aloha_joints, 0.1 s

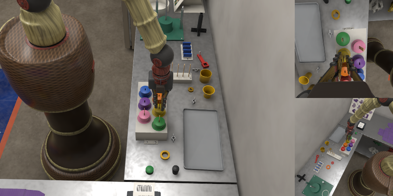R joints 26 24 40 90 0 26 66, 511 -232 125, 0 0 -100, -100 3 0, 13. Torso joints 358. Camera 474 -974 1093, -1 62 -78, 100 1 0
[0.453, 0.413, 0.694, 1.573, 0.005, 0.462, 1.147, 0.10, 0.358]

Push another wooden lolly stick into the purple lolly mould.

[0.443, 0.361, 0.675, 1.601, 0.004, 0.506, 1.158, 0.10, 0.358]
